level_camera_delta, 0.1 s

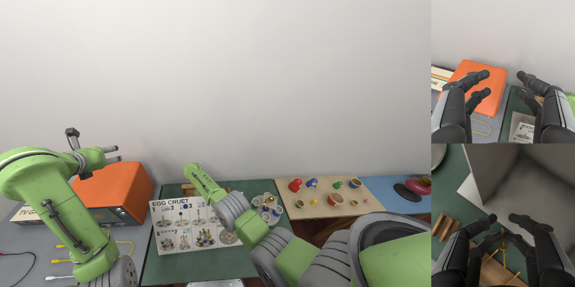R -37 815 348, 29 91 -29, -73 2 -68, 18, tips 18 -17 147, 18 17 146, -18 7 146, -18 -8 146. L -388 379 335, -23 64 73, 95 0 30, 46, tips 18 31 146, 18 -32 146, -18 -31 147, -18 31 146. Base. Camera 1682, 0 69 72, 100 0 0

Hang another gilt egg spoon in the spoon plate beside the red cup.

R512484497494478495501t500499500i500500500m500486493r500514493 L500500500500500500499i500500500m500500500r500500500
